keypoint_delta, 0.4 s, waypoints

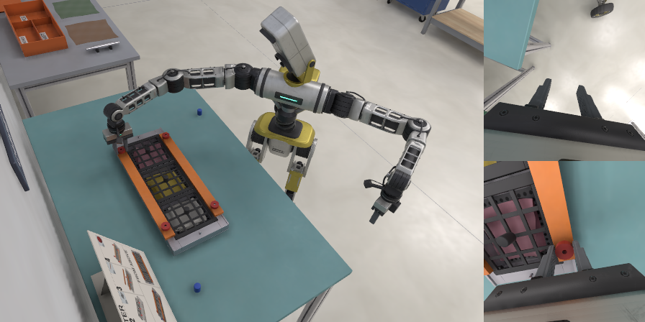R -411 1193 1137, 0 100 0, -83 0 -55, 32. L 618 1116 806, 0 100 0, 70 0 71, 50. Base. Camera 1267, 7 73 68, 100 -9 0

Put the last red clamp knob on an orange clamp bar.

R499502502496500459506500542 L500500500 B500500500
